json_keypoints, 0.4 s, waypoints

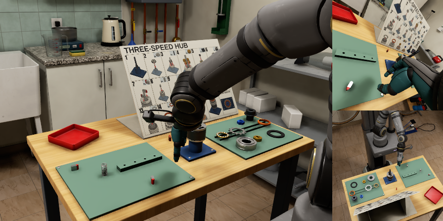R 409 62 62, 5 6 -100, 75 -66 0, 14, tips 13 19 104, 13 56 105, 5 37 61. Base. Camera -116 465 422, 77 -54 -36, -56 -83 3
{"arm": {"points": [403.8, 54.7, 181.6, 396.5, 72.9, 62.0, 422.1, 50.2, 61.9], "thumb": [13.0, 19.3, 104.3], "index": [13.2, 55.6, 105.2], "middle": [5.2, 36.6, 61.2]}, "base": [0.0, 0.0, 0.000]}

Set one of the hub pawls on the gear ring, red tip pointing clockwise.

{"arm": {"points": [410.7, 126.5, 155.7, 395.0, 133.2, 35.7, 426.3, 119.1, 35.7], "thumb": [13.0, 20.3, 104.3], "index": [13.2, 57.6, 105.2], "middle": [5.2, 36.6, 62.2]}, "base": [0.0, 0.1, 0.000]}
